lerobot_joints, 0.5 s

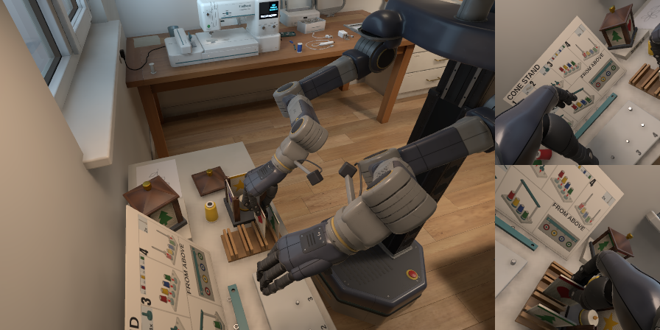R joints 4 69 -69 72 26 -87 66, 608 13 138, 5 -1 -100, 99 -13 5, 0, tips 15 40 124, 24 53 126, 6 53 125, -9 40 63, -21 39 57. L joints -11 72 43 66 -17 -98 -48, 652 242 231, 0 0 -100, -92 40 0, 96, tips 15 12 123, 21 -106 124, 4 -106 125, -12 -107 122, -28 -104 102. Torso joints 521. Camera 834 446 728, -31 -68 -67, -90 43 -2
{"right_j1.pos": 4.2, "right_j2.pos": 69.2, "right_j3.pos": -69.0, "right_j4.pos": 72.4, "right_j5.pos": 26.1, "right_j6.pos": -86.6, "right_j7.pos": 66.1, "right_grip.pos": 0, "right_thumb_x.pos": 14.7, "right_thumb_y.pos": 39.6, "right_thumb_z.pos": 124.5, "right_index_x.pos": 23.7, "right_index_y.pos": 52.6, "right_index_z.pos": 126.2, "right_middle_x.pos": 5.7, "right_middle_y.pos": 53.5, "right_middle_z.pos": 125.1, "right_ring_x.pos": -9.5, "right_ring_y.pos": 39.9, "right_ring_z.pos": 63.1, "right_little_x.pos": -20.5, "right_little_y.pos": 38.8, "right_little_z.pos": 56.9, "left_j1.pos": -10.9, "left_j2.pos": 72.0, "left_j3.pos": 42.7, "left_j4.pos": 65.9, "left_j5.pos": -17.2, "left_j6.pos": -97.9, "left_j7.pos": -47.9, "left_grip.pos": 100, "left_thumb_x.pos": 15.1, "left_thumb_y.pos": 12.0, "left_thumb_z.pos": 123.1, "left_index_x.pos": 21.1, "left_index_y.pos": -105.7, "left_index_z.pos": 124.2, "left_middle_x.pos": 4.0, "left_middle_y.pos": -106.2, "left_middle_z.pos": 125.3, "left_ring_x.pos": -12.5, "left_ring_y.pos": -106.9, "left_ring_z.pos": 121.5, "left_little_x.pos": -28.1, "left_little_y.pos": -104.4, "left_little_z.pos": 102.2, "t1.pos": 521.0}

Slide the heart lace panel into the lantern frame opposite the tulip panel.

{"right_j1.pos": 7.6, "right_j2.pos": 77.4, "right_j3.pos": -63.1, "right_j4.pos": 78.9, "right_j5.pos": 33.1, "right_j6.pos": -96.4, "right_j7.pos": 61.2, "right_grip.pos": 0, "right_thumb_x.pos": 16.2, "right_thumb_y.pos": 51.6, "right_thumb_z.pos": 120.3, "right_index_x.pos": 22.6, "right_index_y.pos": 47.7, "right_index_z.pos": 123.3, "right_middle_x.pos": 5.8, "right_middle_y.pos": 49.1, "right_middle_z.pos": 123.0, "right_ring_x.pos": -9.9, "right_ring_y.pos": 40.5, "right_ring_z.pos": 57.8, "right_little_x.pos": -20.7, "right_little_y.pos": 39.6, "right_little_z.pos": 52.9, "left_j1.pos": -10.9, "left_j2.pos": 72.1, "left_j3.pos": 42.6, "left_j4.pos": 65.9, "left_j5.pos": -17.3, "left_j6.pos": -98.0, "left_j7.pos": -47.8, "left_grip.pos": 100, "left_thumb_x.pos": 15.1, "left_thumb_y.pos": 12.0, "left_thumb_z.pos": 123.1, "left_index_x.pos": 21.1, "left_index_y.pos": -105.7, "left_index_z.pos": 124.2, "left_middle_x.pos": 4.0, "left_middle_y.pos": -106.2, "left_middle_z.pos": 125.3, "left_ring_x.pos": -12.5, "left_ring_y.pos": -106.9, "left_ring_z.pos": 121.5, "left_little_x.pos": -28.1, "left_little_y.pos": -104.4, "left_little_z.pos": 102.2, "t1.pos": 520.0}
